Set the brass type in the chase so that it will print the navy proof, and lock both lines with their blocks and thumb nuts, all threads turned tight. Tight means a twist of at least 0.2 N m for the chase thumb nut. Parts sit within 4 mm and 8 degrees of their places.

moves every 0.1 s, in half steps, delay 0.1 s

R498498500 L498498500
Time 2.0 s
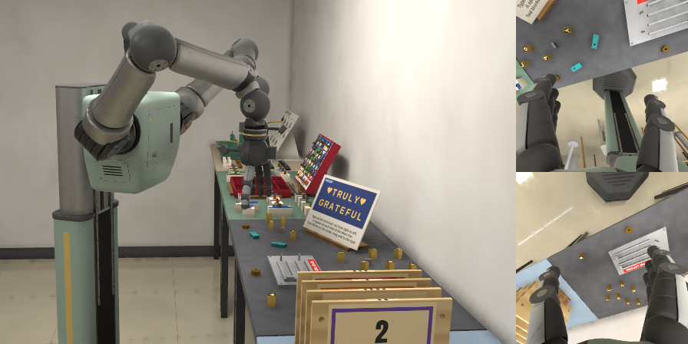C511 R499590637500600500526500597126t500425645i523574647m500574647r477574647e443499590 L500585726501600500475500403126t500576645i523426647m500426647r477426647e488500798

Li500498499r500498499
Li500490495r500490495
Li500486493r500486493
Li500480489r500480489
Li500485491r500485491
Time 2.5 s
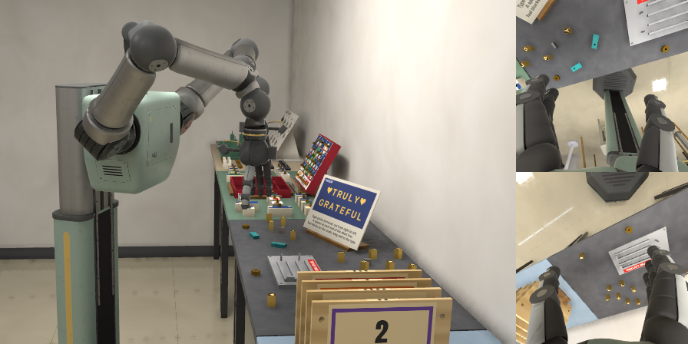C511 R499590637499600500526500596126t500425645i523574647m500574647r477574647e443499590 L501585726500600500475500403126t500576645i523412640m500426647r477412640e488500798

Li500487491r500487491
Li500491493r500491493
hold
hold
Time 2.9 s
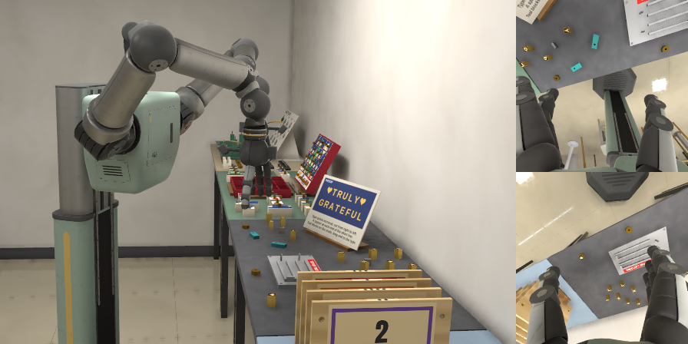C511 R499590637499600500526500596126t500425645i523574647m500574647r477574647e443499590 L501585726500600500475500403126t500576645i523399631m500426647r477399631e488500798

Ri500503499r500503499
Ri500511495r500511495
Ri500517491r500517491
Ri500521487r500521487
Ri500516489r500516489
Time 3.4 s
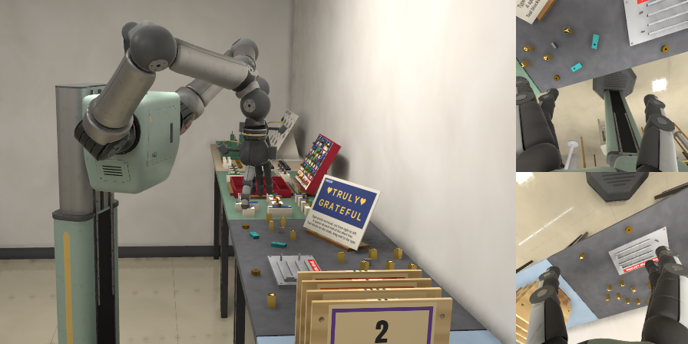C511 R499590637499600500526500596126t500425645i523586641m500574647r477586641e443499590 L501585726500600500475500403126t500576645i523398630m500426647r477398630e488500798

Ri500511492r500511492
Ri500507495r500507495
Ri500505496r500505496
hold
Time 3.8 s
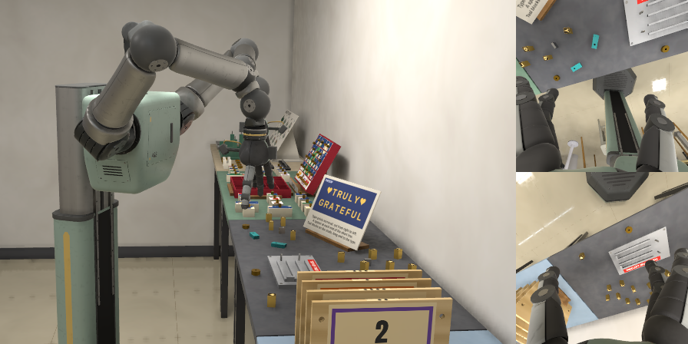C511 R499590637499600500526500596126t500424645i523602629m500574647r477602629e443499590 L501585726500600500475500403126t500576645i523398630m500426647r477398630e488500798

R498496500 L498496500
R498484500i500502498r500502498e502486500 L498484500e502486498
R498470502e504470500 L496470500e502470498
R496458502e502460500 L496458500e502460498
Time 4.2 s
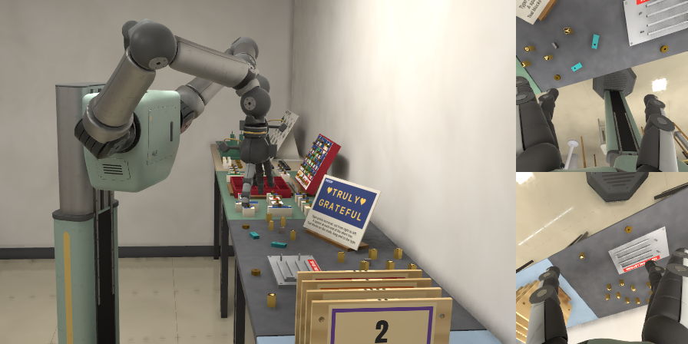C511 R500587637500600500526500596126t500424645i523600631m500574647r477600631e443495590 L501581726500600500475500403126t500576645i523398630m500426647r477398630e487496798

R496450500e500458502 L496450502e498458500
R498448500e500456502 L498448502e498458500
R498456500i500503497r500503497e502460502 L498454500e502458498
R498460500e504460500 L498460500e504460496
